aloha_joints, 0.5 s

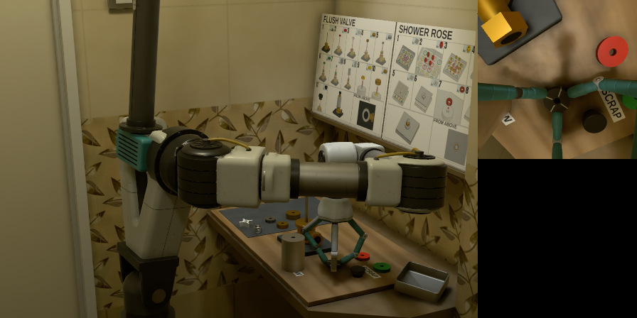R joints 95 41 -98 110 -94 82 -41, 457 -91 0, 0 0 -100, 36 -93 0, 32, tips 0 -22 167, 20 11 167, -19 11 167. Torso joints 268. Camera -503 -1278 727, 49 83 -27, 86 -51 -2
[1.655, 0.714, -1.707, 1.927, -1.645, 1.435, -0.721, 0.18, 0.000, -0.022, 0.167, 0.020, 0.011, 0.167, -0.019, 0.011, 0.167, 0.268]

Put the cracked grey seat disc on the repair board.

[1.646, 0.713, -1.712, 1.925, -1.657, 1.428, -0.720, 0.19, 0.000, -0.024, 0.167, 0.021, 0.011, 0.167, -0.020, 0.011, 0.167, 0.268]
